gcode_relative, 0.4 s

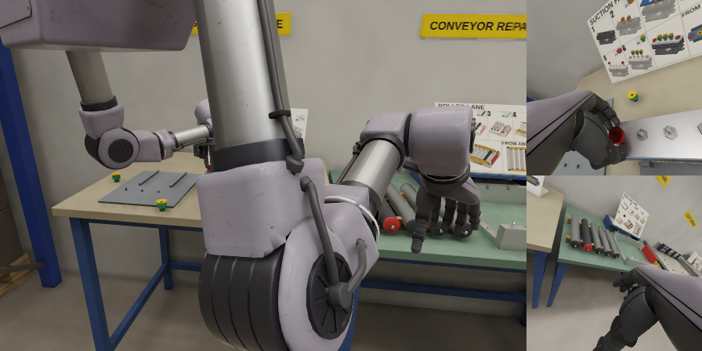R 401 -341 167, 0 0 -100, 100 0 0, 96, tips 15 -12 123, 26 105 124, 5 106 125, -16 106 122, -40 102 103. L 456 391 104, 0 -1 -100, -43 -90 1, 34, tips 15 -22 124, 23 -72 125, 5 -71 125, -11 -40 66, -27 -37 60. Base. Camera -162 -480 444, 67 66 -33, 71 -70 2

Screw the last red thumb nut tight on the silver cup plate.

T2 G91 G1 X0.3 Y-0.3 Z-0.4 A-0.1 B0.0 C49.1 S23.1
T2 M100 (thumb) 0.1 -5.1 0.0
T2 M100 (index) -0.3 6.8 0.1
T2 M100 (middle) 0.0 6.7 0.3
